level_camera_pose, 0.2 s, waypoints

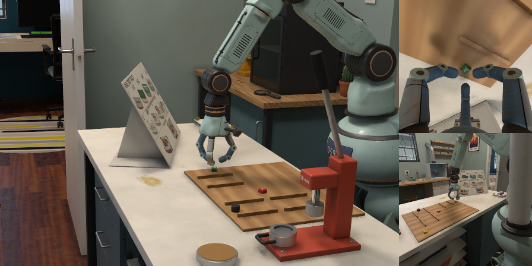R 57 556 1703, 1 100 1, -96 1 -28, 29, tips 0 -23 133, 20 12 133, -20 11 133. Base. Camera 590, 1 26 96, 100 -2 0
R514639676501600501404501472029t500500500i500500500m500500500 B500500500

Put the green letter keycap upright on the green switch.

R514640676m499501500
